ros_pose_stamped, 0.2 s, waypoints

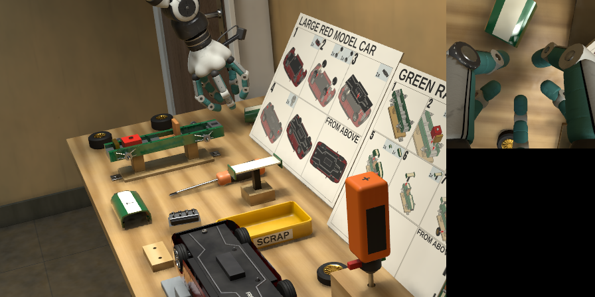R 713 67 80, 35 3 -94, -70 -66 -28, 51, tips 0 -34 147, 32 -10 147, 20 27 147, -20 27 147, -32 -10 147. Base. Camera 215 -1505 628, 26 89 -38, 94 -33 -11
pose: {position: {x: 0.7134, y: 0.0672, z: 0.0795}, orientation: {x: -0.896, y: 0.405, z: -0.157, w: 0.087}}
gripper: {position: 0.0509}
thumb: {thumb_x: 0.0000, thumb_y: -0.0336, thumb_z: 0.1467}
index: {index_x: 0.0318, index_y: -0.0102, index_z: 0.1466}
middle: {middle_x: 0.0196, middle_y: 0.0270, middle_z: 0.1468}
ring: {ring_x: -0.0196, ring_y: 0.0270, ring_z: 0.1467}
little: {little_x: -0.0318, little_y: -0.0102, little_z: 0.1466}
base: {forward: 0.0000, left: 0.0000, turn_left: 0.000}

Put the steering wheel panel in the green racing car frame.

pose: {position: {x: 0.7141, y: 0.0691, z: 0.0875}, orientation: {x: -0.921, y: 0.353, z: -0.147, w: 0.079}}
gripper: {position: 0.0674}
thumb: {thumb_x: 0.0000, thumb_y: -0.0427, thumb_z: 0.1467}
index: {index_x: 0.0409, index_y: -0.0133, index_z: 0.1466}
middle: {middle_x: 0.0252, middle_y: 0.0346, middle_z: 0.1468}
ring: {ring_x: -0.0252, ring_y: 0.0347, ring_z: 0.1467}
little: {little_x: -0.0409, little_y: -0.0132, little_z: 0.1466}
base: {forward: 0.0000, left: 0.0005, turn_left: 0.000}
